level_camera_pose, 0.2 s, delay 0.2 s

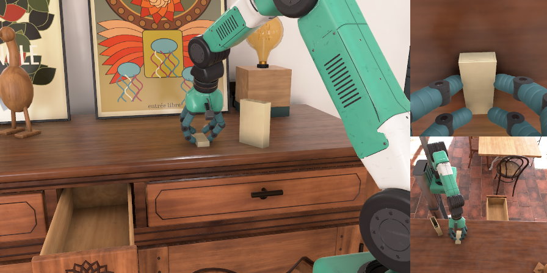R -13 277 1004, -9 91 41, -98 0 -20, 27, tips 18 -21 146, 18 22 146, -18 17 145, -18 -15 145. Camera 1480, 0 27 96, 100 0 0
R497569501491591541402500480027t500500500i500500500m500500500r500500500

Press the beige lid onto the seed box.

R499558501489589544404502473012t500506499i500492498m500498500r500502500
